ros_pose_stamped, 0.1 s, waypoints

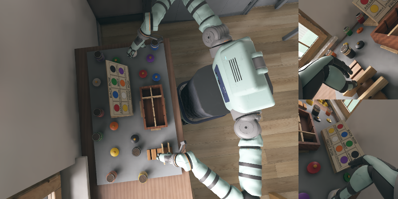R 496 -302 168, 0 0 -100, 94 34 0, 81, tips 13 -10 103, 18 89 104, 3 90 105. L 511 271 85, 0 0 -100, -99 15 0, 17, tips 13 -24 104, 17 -54 106, 4 -54 106. Base. Camera 541 98 1105, -4 -14 -99, -96 27 0
right_pose: {position: {x: 0.4955, y: -0.3022, z: 0.1677}, orientation: {x: 0.575, y: 0.818, z: -0.001, w: 0.002}}
right_gripper: {position: 0.0806}
right_thumb: {thumb_x: 0.0126, thumb_y: -0.0103, thumb_z: 0.1033}
right_index: {index_x: 0.0178, index_y: 0.0890, index_z: 0.1043}
right_middle: {middle_x: 0.0034, middle_y: 0.0896, middle_z: 0.1053}
left_pose: {position: {x: 0.5108, y: 0.2712, z: 0.0853}, orientation: {x: -0.652, y: 0.758, z: 0.000, w: 0.001}}
left_gripper: {position: 0.0173}
left_thumb: {thumb_x: 0.0129, thumb_y: -0.0243, thumb_z: 0.1043}
left_index: {index_x: 0.0174, index_y: -0.0543, index_z: 0.1056}
left_middle: {middle_x: 0.0036, middle_y: -0.0542, middle_z: 0.1055}
base: {forward: 0.0000, left: 0.0000, turn_left: 0.000}

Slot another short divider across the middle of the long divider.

right_pose: {position: {x: 0.4956, y: -0.3021, z: 0.1675}, orientation: {x: 0.579, y: 0.815, z: 0.001, w: -0.002}}
left_pose: {position: {x: 0.5109, y: 0.2715, z: 0.0629}, orientation: {x: -0.651, y: 0.759, z: 0.000, w: 0.000}}
left_gripper: {position: 0.0172}
left_index: {index_x: 0.0183, index_y: -0.0542, index_z: 0.1049}
left_middle: {middle_x: 0.0035, middle_y: -0.0555, middle_z: 0.1058}
base: {forward: -0.0002, left: -0.0001, turn_left: 0.000}
